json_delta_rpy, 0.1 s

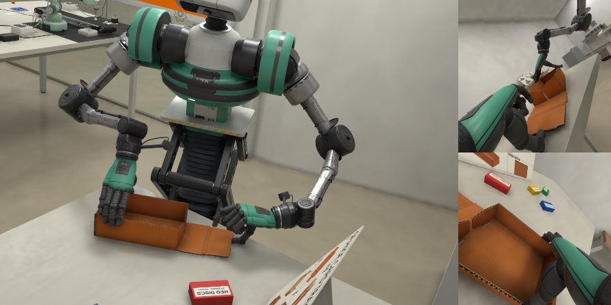R 466 -88 46, -1 1 -100, 99 15 -1, 96, tips 12 -37 106, 20 129 107, 4 128 109, -13 128 107, -30 121 88. L 434 181 31, 24 -61 -76, -28 71 -65, 40, tips 14 -9 116, 15 -85 118, 6 -44 74, -10 -40 66, -22 -39 60. Base. Camera 1561 338 772, -90 -14 -41, -21 97 14

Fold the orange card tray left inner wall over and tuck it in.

{"right": {"position": {"x": 0.1, "y": 0.1, "z": -1.8}}, "left": {"position": {"x": 0.1, "y": -2.5, "z": 0.3}, "grip": 0.43}}
